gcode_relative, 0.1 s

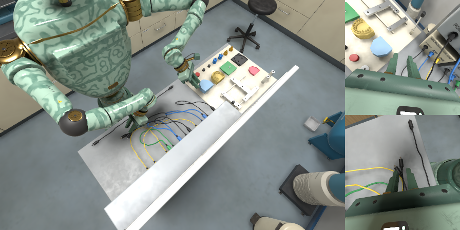R 376 -72 51, -3 -60 -80, -100 4 1, 22. L 443 330 141, 61 34 -71, 57 -81 10, 25. Base. Camera 718 -127 855, -29 31 -91, 67 75 4

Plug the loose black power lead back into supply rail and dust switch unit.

T1 G91 G1 X-0.3 Y-11.9 Z-4.3 A-2.7 B-0.3 C-1.0 S21.5
